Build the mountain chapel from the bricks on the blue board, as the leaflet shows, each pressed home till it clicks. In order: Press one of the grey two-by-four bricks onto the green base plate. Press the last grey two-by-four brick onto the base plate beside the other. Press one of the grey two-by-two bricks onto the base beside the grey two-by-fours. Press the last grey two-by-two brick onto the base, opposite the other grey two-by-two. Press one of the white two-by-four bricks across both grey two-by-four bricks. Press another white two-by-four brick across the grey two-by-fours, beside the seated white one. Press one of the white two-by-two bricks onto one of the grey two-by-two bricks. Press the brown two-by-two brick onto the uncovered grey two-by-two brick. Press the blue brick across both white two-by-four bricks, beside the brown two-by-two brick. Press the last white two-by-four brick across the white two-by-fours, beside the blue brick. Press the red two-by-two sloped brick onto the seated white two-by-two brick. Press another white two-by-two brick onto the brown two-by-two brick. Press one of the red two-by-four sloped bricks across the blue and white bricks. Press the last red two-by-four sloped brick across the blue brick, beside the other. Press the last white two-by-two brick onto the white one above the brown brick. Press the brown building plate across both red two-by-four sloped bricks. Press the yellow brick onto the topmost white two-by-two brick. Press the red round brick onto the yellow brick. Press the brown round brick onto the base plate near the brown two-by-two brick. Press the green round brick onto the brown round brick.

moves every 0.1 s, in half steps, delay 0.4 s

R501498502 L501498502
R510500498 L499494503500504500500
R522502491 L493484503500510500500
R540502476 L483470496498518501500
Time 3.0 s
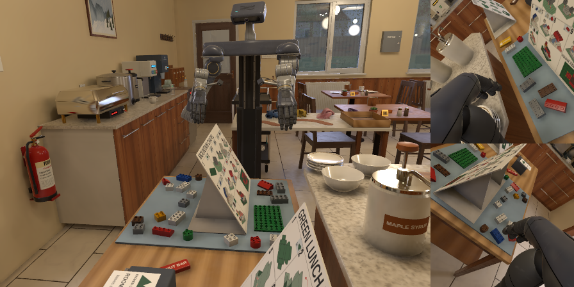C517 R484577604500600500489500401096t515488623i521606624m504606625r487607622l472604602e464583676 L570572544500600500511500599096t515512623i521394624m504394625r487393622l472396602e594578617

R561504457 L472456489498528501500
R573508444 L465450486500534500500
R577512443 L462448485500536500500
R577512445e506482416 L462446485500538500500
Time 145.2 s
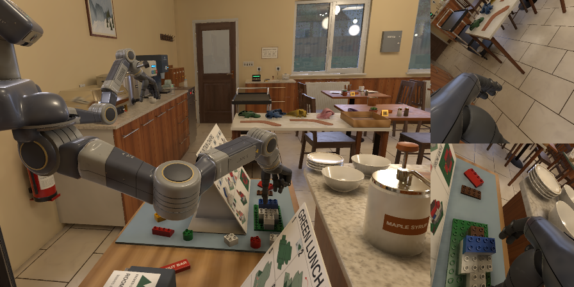C517 R544611457500600500565500576077t514501625i524593625m506593626r490540566l479539559e478566377 L418551617500600500444500417096t515512623i521394624m504394625r487393622l472396602e380558553

R500512468500536500500e496494488
R502512467498536499500
R500514468500536500500
R500514468500536500500
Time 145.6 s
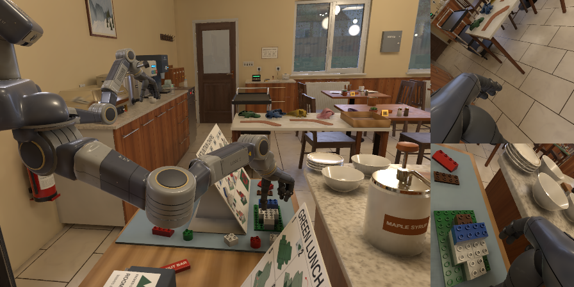C517 R545613451500600500581500558077t514501625i524593625m506593626r490540566l479539559e477566373 L418551617500600500444500417096t515512623i521394624m504394625r487393622l472396602e380558553

R502514468498536499500
R502514468500534500500e501502503
R502516468500534500500e501502503
R501516470500536500500e502506507
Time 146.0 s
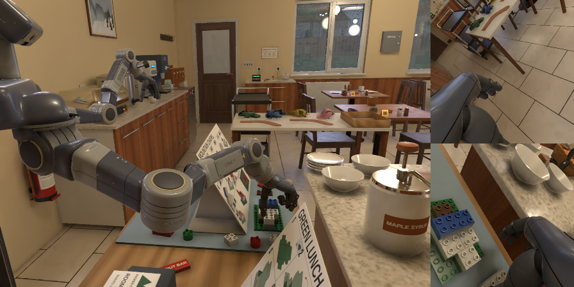C517 R545616444500600500594500534077t514501625i524593625m506593626r490540566l479539559e475566370 L418551617500600500444500417096t515512623i521394624m504394625r487393622l472396602e380558552

R499520476500536500500
R499524480498534499500
R499524487498528499500
R498520493500524500500
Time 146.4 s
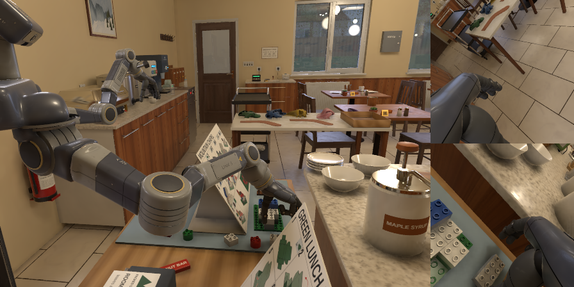C517 R546620437500600500600500507077t514501625i524593625m506593626r490540566l479539559e475567369 L418551617500600500444500417096t515512623i521394624m504394625r487393622l472396602e380558553

R499514497500516500500
R499506497500510500500
hold
R498500499
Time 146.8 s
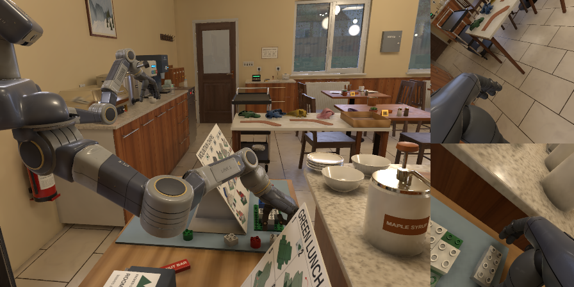C517 R546625433500600500599500483077t514501625i524593625m506593626r490540566l479539559e475570371 L418551617500600500444500417096t515512623i521394624m504394625r487393622l472396602e380558552

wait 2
R498514499
R498526499t501503500i500497500m500497500
R498528499t501507500r500500499e500508506
R498522499t500502500r499500500e502500505
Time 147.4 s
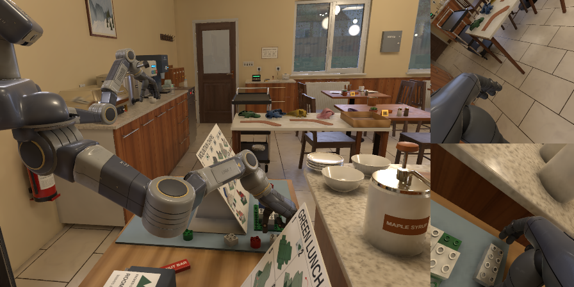C517 R546627433500600500597500477077t514501625i524593625m506593626r490540566l479539559e475571373 L418551617500600500444500417096t515512623i521394624m504394625r487393622l472396602e380558552

R498512499t500508500i500491500m500491500r499500500e500504504
R498504499t500511500i500488500m500488500r500500501
Ri500489500m500488500
Rt500501500i499500500m500499500
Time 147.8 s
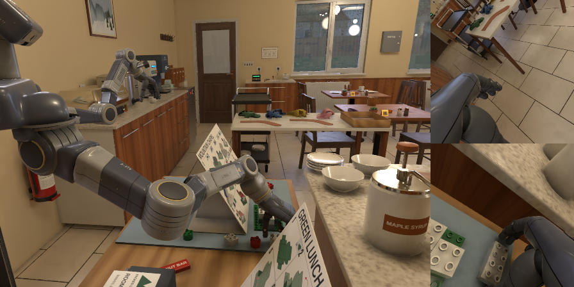C517 R546632433500600500597500477071t515505625i524590625m506590626r490540566l479539559e475573374 L418551617500600500444500417096t515512623i521394624m504394625r487393622l472396602e380558553

Rt501514499i499495499m500495498r500501498l500500499
Rt502527496i499489499m500489497r500500497l501500497
Rt502534493i499484498m500484496
Rt502533494r500500497
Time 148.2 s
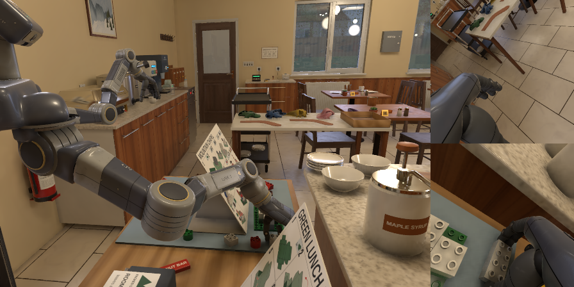C517 R546633433500600500597500477060t515508625i524583626m506583626r490540567l479539559e475574374 L418551617500600500444500417096t515512623i521394624m504394625r487393622l472396602e380558553

R499490497t502534493i499481498m499481496r500500497l501500498
R498474499r500500497l500500498
R497448501500498500500r500500497l500500498
R498420506500496500500m499482496r500500497l500500498e511462498
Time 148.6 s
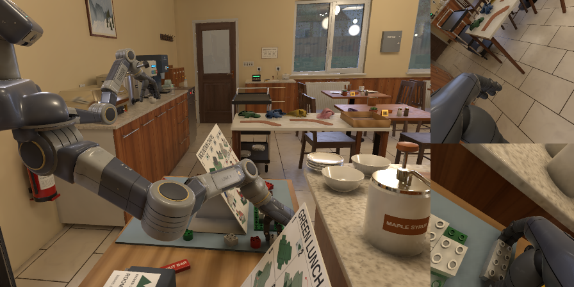C517 R546634433500600500597500477058t515511624i524583625m507583625r490540563l479539557e475574374 L418551617500600500444500417096t515512623i521394624m504394625r487393622l472396602e380558553

R494416526500494500500e517458511
R490434558500492500500r500501497l500501498e523468539
R485454584500492500500e526474560
R483468594500494500500
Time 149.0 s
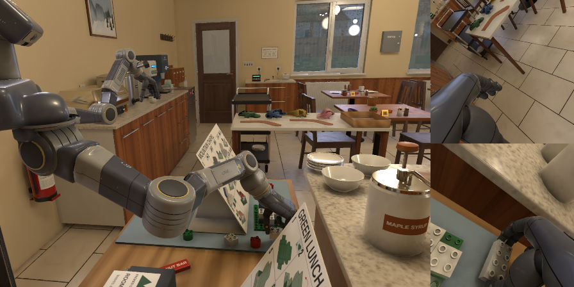C517 R546626434500600500597500478057t515510625i524582625m506582625r490540560l479539555e475572373 L418551617500600500444500417096t515512623i521394624m504394625r487393622l472396602e380558553

R486484585500494500500r500501499l500501499
R487502566500494500500
R490512541500496500500
R495518518m500483496r499501499l500501499
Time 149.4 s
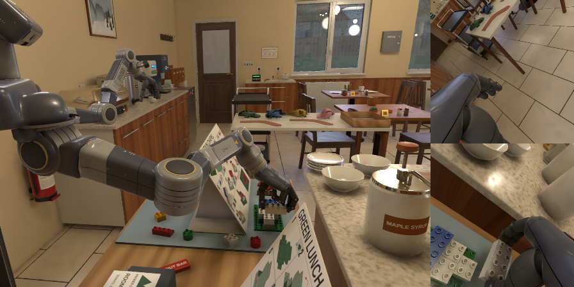C517 R543612451500600500599500484057t515510625i524582625m506582625r490541557l479540552e481563384 L418551617500600500444500417096t515512623i521394624m504394625r487393622l472396602e380558552

R499516504501498498500
hold
hold
hold
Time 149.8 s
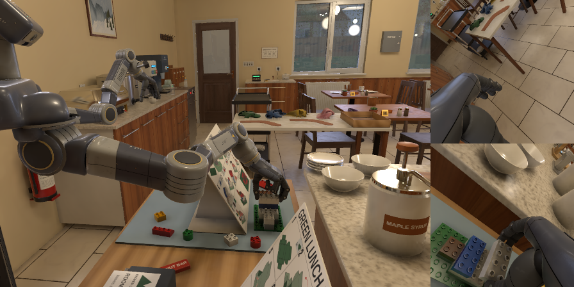C517 R542613461500600499599500487057t515510625i524582625m506582625r490541557l478541551e482564391 L418551618500600500444500417096t515512623i521394624m504394625r487393622l472396602e380558553

R499504497
R501510496
R501516498e500500504
R500520500
R498518499
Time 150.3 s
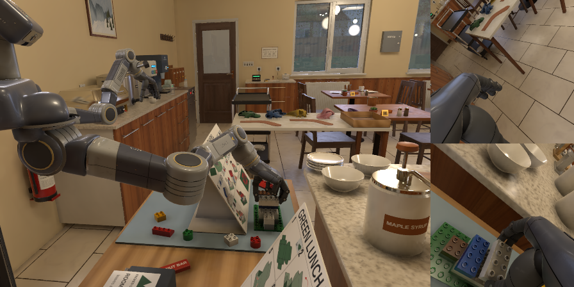C517 R542615461500600500599500487057t515510625i524582625m507582625r490542556l478542551e482565392 L418551617500600500444500417096t515512623i521394624m504394625r487393622l472396602e380558553

R498516499
R498510499
R498506499
R498504499
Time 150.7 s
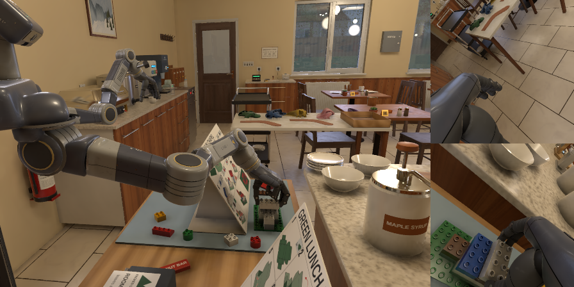C517 R542619461500600500599500487057t515510625i524582625m507582625r490542556l478542551e482566392 L418551617500600500444500417096t515512623i521394624m504394625r487393622l472396602e380558553

R498506499
R499514497
R499524497
R499532497
